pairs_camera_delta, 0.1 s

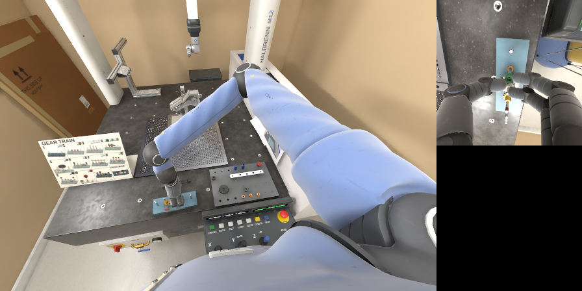R -209 265 813, -2 61 79, 22 78 -59, 6, tips 0 -17 159, 15 15 161, -15 9 159. Base. Camera 872, 0 -66 -75

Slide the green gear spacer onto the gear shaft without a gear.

position x=+1 y=+1 z=+2 rotation rx=+0.2 ry=-0.1 rz=+0.0 grip=-6 thumb thumb_x=+0 thumb_y=+3 thumb_z=-2 index index_x=+0 index_y=-5 index_z=-2 middle middle_x=+0 middle_y=+0 middle_z=+0
